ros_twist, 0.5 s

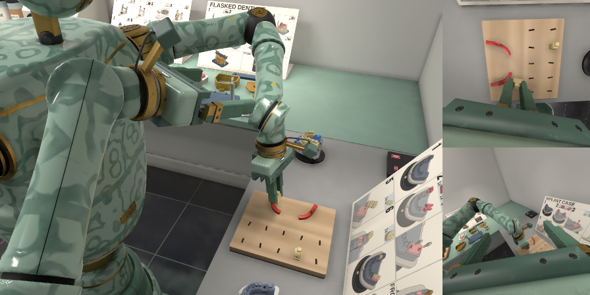R 370 -2 1287, 43 85 -29, 88 -47 -7, 110. L 447 171 947, 17 -3 -99, -26 -97 -1, 15. Base. Camera 548 -469 1533, -29 77 -58, 94 35 0

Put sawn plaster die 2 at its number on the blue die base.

right_twist: {linear: {x: 0.000, y: 0.000, z: 0.000}, angular: {x: 0.00, y: 0.00, z: 0.00}}
right_gripper: {position: 0.110}
left_twist: {linear: {x: 0.034, y: 0.142, z: 0.034}, angular: {x: 0.43, y: -0.56, z: -1.06}}
left_gripper: {position: 0.000}
cmd_vel: {linear: {x: 0.000, y: 0.000}, angular: {z: 0.000}}
